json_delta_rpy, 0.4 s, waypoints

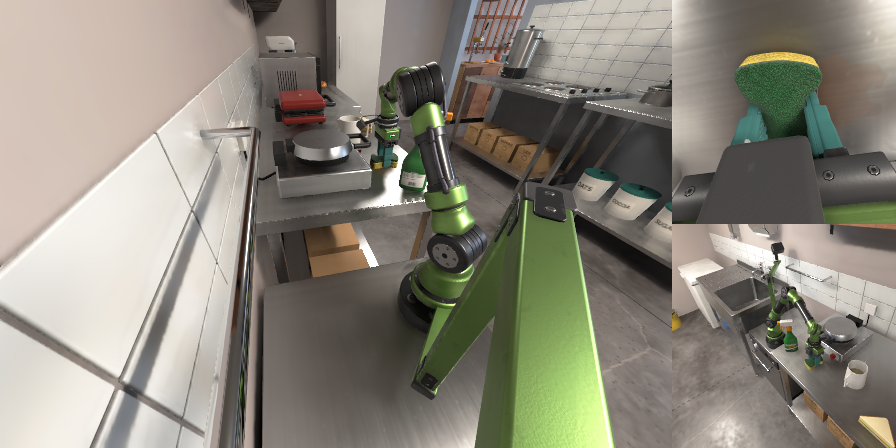R 308 -351 19, -2 -6 -100, -70 71 -3, 40. Camera 25 427 378, 41 -66 -63, -85 -53 0

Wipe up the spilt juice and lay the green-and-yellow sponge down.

{"arm": {"position": {"x": 8.3, "y": 9.4, "z": -2.8}, "rotation": {"roll": 0.6, "pitch": 0.4, "yaw": -13.5}, "grip": 0.38}}
